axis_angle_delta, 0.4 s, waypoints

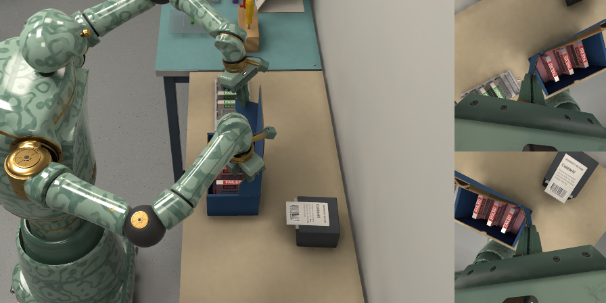R 606 -162 204, 20 16 -97, 64 -77 0, 2. L 605 114 200, 20 -16 -97, -63 -78 0, 2. Base. Camera 537 -1103 1375, 1 66 -75, 100 -1 0

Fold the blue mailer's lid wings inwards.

right position: -0.7 1.3 -0.1; rotation: -0.01 -0.02 -1.00 17.9; gripper: 0.0
left position: -0.6 -1.2 -0.1; rotation: 0.02 0.01 1.00 18.1; gripper: 0.0
base: 0.0 0.0 0.0
